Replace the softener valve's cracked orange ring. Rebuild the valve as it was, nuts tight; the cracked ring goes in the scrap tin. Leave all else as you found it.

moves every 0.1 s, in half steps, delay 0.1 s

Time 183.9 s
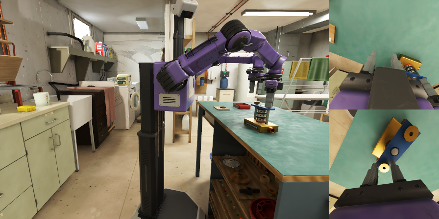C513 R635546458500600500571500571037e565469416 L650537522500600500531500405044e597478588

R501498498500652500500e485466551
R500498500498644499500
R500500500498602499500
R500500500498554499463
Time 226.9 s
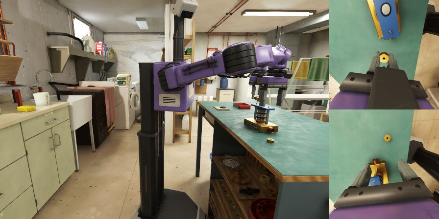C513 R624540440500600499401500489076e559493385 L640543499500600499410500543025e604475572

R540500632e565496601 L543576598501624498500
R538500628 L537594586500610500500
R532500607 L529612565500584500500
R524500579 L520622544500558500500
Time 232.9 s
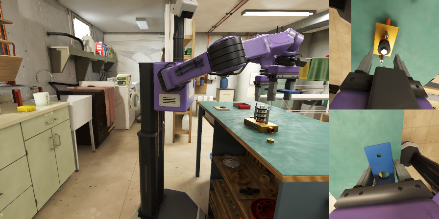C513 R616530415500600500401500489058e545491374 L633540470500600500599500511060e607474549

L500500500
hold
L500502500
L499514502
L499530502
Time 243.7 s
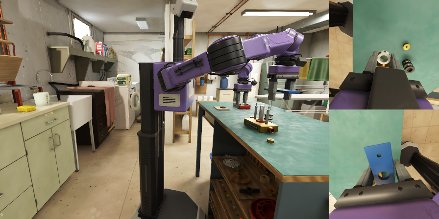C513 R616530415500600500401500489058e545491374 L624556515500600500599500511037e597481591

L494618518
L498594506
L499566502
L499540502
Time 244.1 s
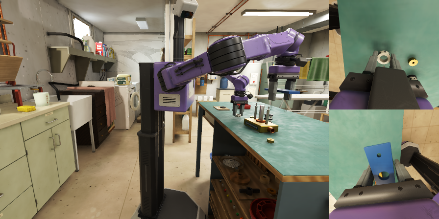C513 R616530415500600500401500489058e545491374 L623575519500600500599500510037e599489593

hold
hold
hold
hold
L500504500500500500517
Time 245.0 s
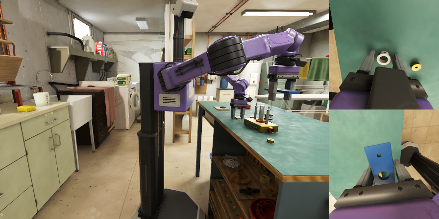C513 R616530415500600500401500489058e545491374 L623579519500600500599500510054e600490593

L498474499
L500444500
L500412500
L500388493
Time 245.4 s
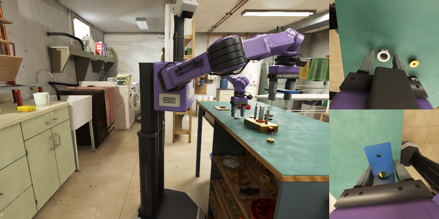C513 R616530415500600500401500489058e545491374 L623573519500600500599500511054e599489593

L502378477
L507382453500500500503
L514398426
L518416402
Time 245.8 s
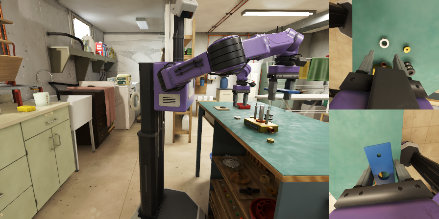C513 R616530415500600500401500489058e545491374 L624554515500600500599500511057e596482593

L523432386
L523448379
L523462372
L525476370499500502504
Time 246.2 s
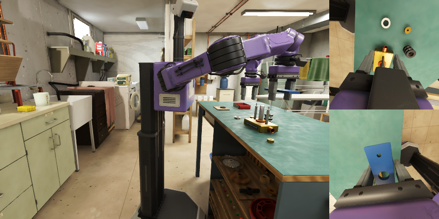C513 R616530415500600500401500489058e545491374 L628543496500600500599500511057e602474577

L525488370
L522496383
L519500408
L512502442
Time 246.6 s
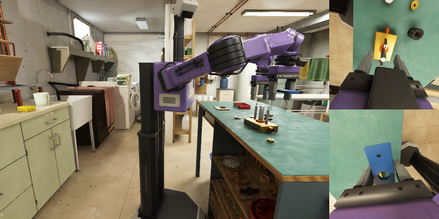C513 R616530415500600500401500489058e545491374 L632540475499600501599501511061e606473556

L505502472
hold
hold
hold
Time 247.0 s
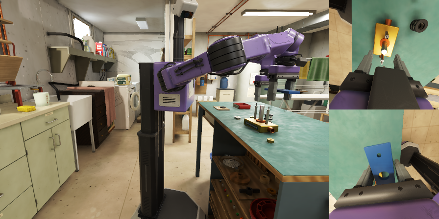C513 R616530415500600500401500489058e545491374 L633540470499600500599501511061e607474549

hold
L500518500
L500538500
L502574501
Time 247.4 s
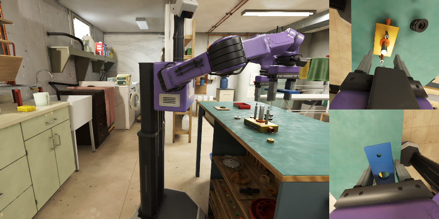C513 R616530415500600500401500489058e545491374 L633542470499600500599501511061e607474549

L503600500
L500616500
L500612500500500497500
L499588502
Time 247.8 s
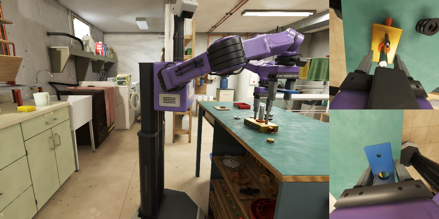C513 R616530415500600500401500489058e545491374 L633558470499600500599501511061e610480548

L500558500
L497530500
hold
hold
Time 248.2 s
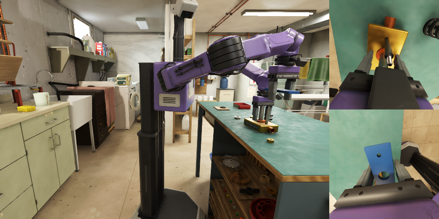C513 R616530415500600500401500489058e545491374 L633567470500600500599500511061e612486547

L500500500
hold
hold
L500500500500500500478
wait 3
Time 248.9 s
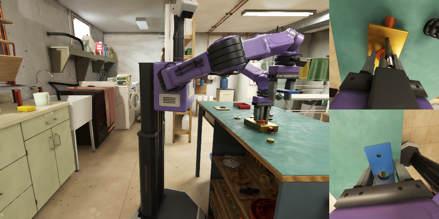C513 R616530415500600500401500489058e545491374 L633568470500600500599500511045e612486547

L500490500
L500474500500500500493
L500442500500500500504
L499408502
L500380503
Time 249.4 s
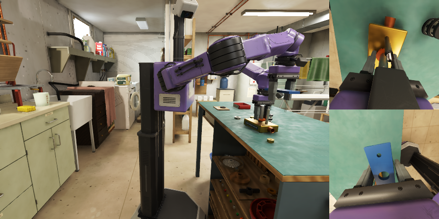C513 R616530415500600500401500489058e545491374 L633564470500600500599500511045e612484547

L501366506500498500500
L508384530500496500500
L520420568500490500500
L529460607500484503500
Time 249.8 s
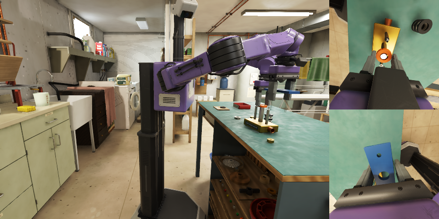C513 R616530415500600500401500489058e545491374 L633544471501600500599499512045e608476550

L535488629500480503500
L537502637502480501500
L538510636502480501500
L536516634503480500500
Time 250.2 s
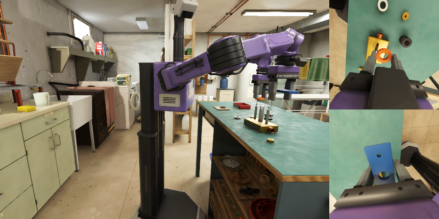C513 R616530415500600500401500489058e545491374 L639539490500600499598500521045e605474566

L536522634500480500500
L536526634500480500500
L536530634500482500500
L536530634503482500500
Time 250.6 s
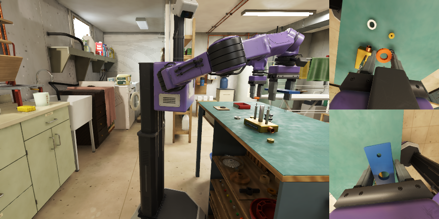C513 R616530415500600500401500489058e545491374 L645542512500600499595500532045e600477583

L537530633503480500500
L537530633503480500500
L537532633502480501500
L538532636502480501500
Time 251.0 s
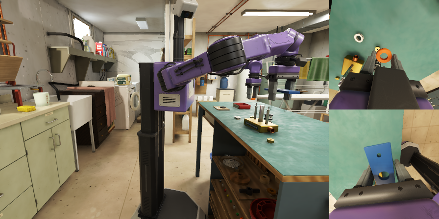C513 R616530415500600500401500489058e545491374 L651547534500600499591500542045e594483596

L538532636502480501500
L536532634501480498500
L536530634501480498500
L536530634501480498500
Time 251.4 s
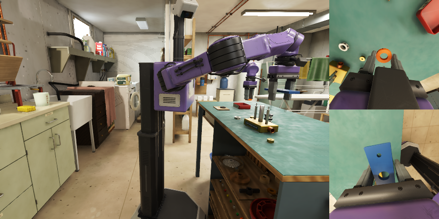C513 R616530415500600500401500489058e545491374 L657552556500600499585501552045e589489604

L538530636503480500500
L538532636503480500500
L539530634503480500500
L536530634502482501500
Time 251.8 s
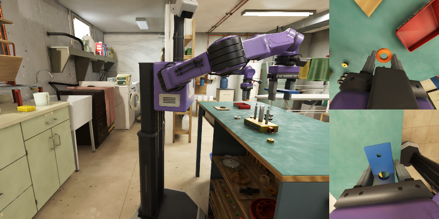C513 R616530415500600500401500489058e545491374 L663557578500600499579500562045e585494609

L537528633501482498500
L532526619501484498500
L527520593501486498500
L517512562503490500500
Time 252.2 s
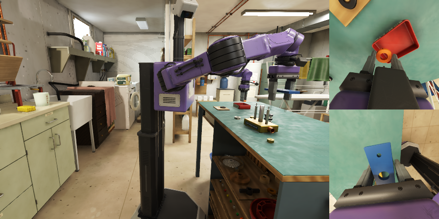C513 R616530415500600500401500489058e545491374 L669562599500600499572501570045e586496608

L509506531
L503502512
hold
hold
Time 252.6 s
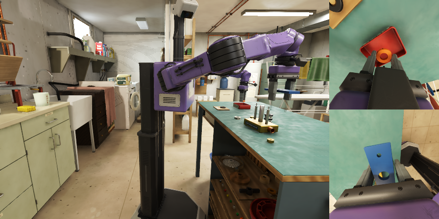C513 R616530415500600500401500489058e545491374 L671564607500600500569500573045e588496607

L498514499
L498530499
L498554499
L500566500
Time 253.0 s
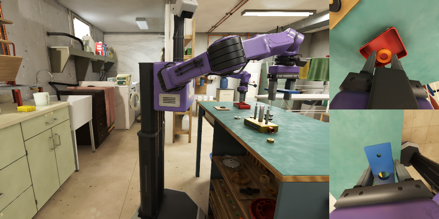C513 R616530415500600500401500489058e545491374 L671566607500600500569500573045e588497607

L498562499
L500546500
L498526499
hold
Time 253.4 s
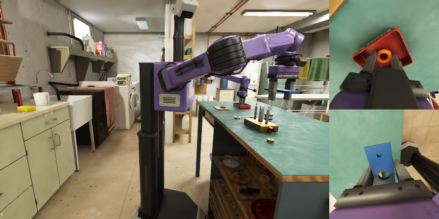C513 R616530415500600500401500489058e545491374 L671576607500600500569500573045e590500607

hold
hold
hold
L500504500499500502510
L500504500499500502509
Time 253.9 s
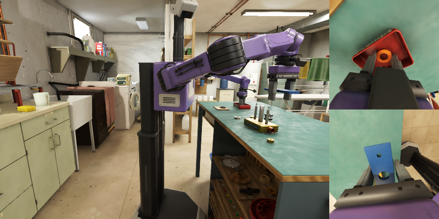C513 R616530415500600500401500489058e545491374 L671576607500600500569500573045e590500607

L500502500
hold
L500488500
L500470500
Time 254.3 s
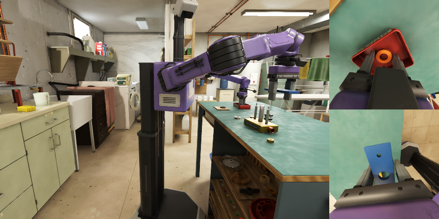C513 R616530415500600500401500489058e545491374 L671577607500600500569500573054e590500606

L491444499500502500500
L474416496500506500500
L440418491500510500503
L403446484500518500500
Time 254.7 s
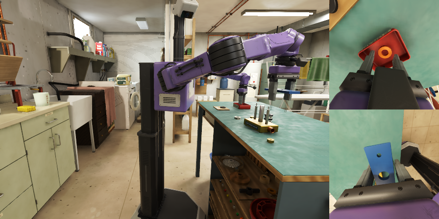C513 R616530415500600500401500489058e545491374 L669567607500600500570500571054e587498608

L377484473499524502504
L364506466499528502500e385656550
L362514465499528502500
L359514473502526501500
